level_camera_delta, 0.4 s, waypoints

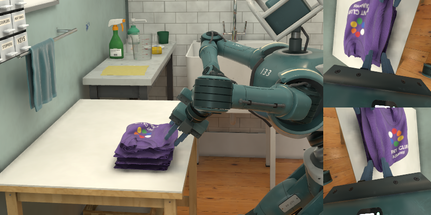R 39 550 1609, -62 75 -24, -78 -62 9, 24. L 23 549 1469, -53 76 37, 80 60 -10, 24. Base. Camera 1406, -1 29 96, 100 2 0

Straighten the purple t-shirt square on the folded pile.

R517488499498500483500 L517489499498500484500 B500500500
